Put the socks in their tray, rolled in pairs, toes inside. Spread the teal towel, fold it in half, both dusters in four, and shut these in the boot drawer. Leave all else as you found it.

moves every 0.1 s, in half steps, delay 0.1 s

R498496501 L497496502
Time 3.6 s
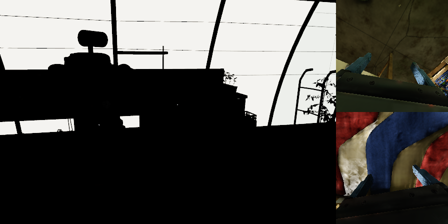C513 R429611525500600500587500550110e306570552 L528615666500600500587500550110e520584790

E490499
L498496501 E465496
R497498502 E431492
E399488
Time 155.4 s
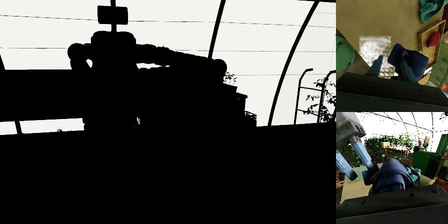C513 R449575541593500464465474410004e357631667 L457577560484591461467458416050e578517635

L505454497496500501500
L503448495498500502510
L503450497498500502500
L501458494496500501508
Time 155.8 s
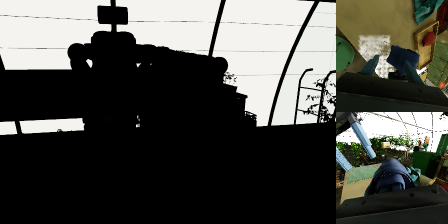C513 R449575541593500464465474410004e357631667 L458568560484590459467456416070e580513637

L499468487496500501500
L494478480496500501508
L491484469496500501500
L488488460496500501509e490494479
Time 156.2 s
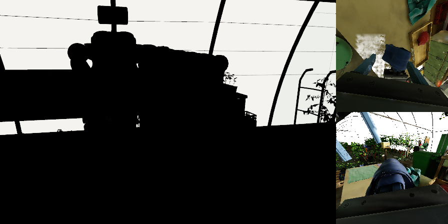C513 R449575541593500464465474410004e357631667 L458562557483588457468453418086e580512636

L486490454496500501500
L484490453496500501500
L488494471
hold
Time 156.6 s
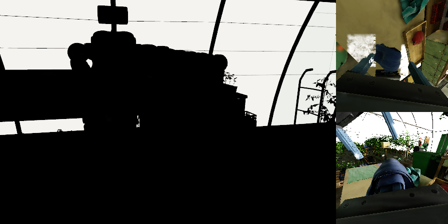C513 R449575541593500464465474410004e357631667 L456561548482587454468451419095e577511631

hold
hold
hold
hold
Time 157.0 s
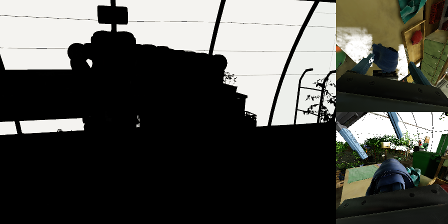C513 R449575541593500464465474410004e357631667 L456561546482587454468450419095e576511630

hold
hold
hold
hold
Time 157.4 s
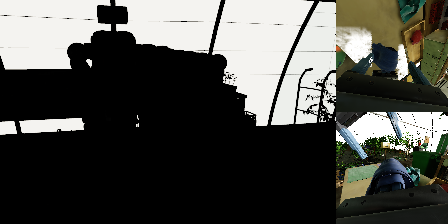C513 R449575541593500464465474410004e357631667 L456561546482587454468450419095e576511630

hold
hold
hold
hold
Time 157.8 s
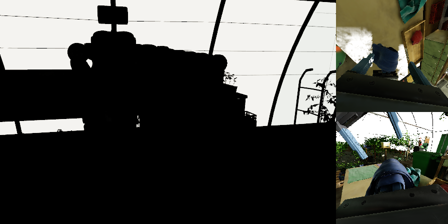C513 R449575541593500464465474410004e357631667 L456561546482587454468450419095e576511630

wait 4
L495510495498500502500
L492524488496500501500
L491530486496500501500
L493528486496500501500
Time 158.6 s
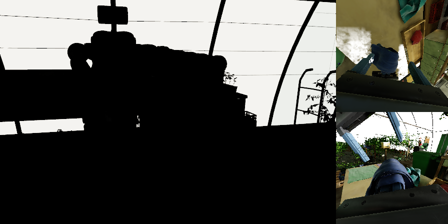C513 R449575541593500464465474410004e357631667 L455563545481586453469449420095e576513630

L493528486495500503500
L492526488496500501500
L492524488496500501500
L490520488496500501497
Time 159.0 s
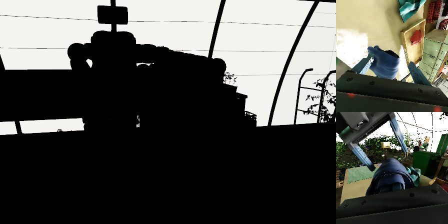C513 R449575541593500464465474410004e357631667 L454570542480584450470446421095e575517629

L492520488
L492520488498500500500
L492520488498500502500
L492516490498500502500
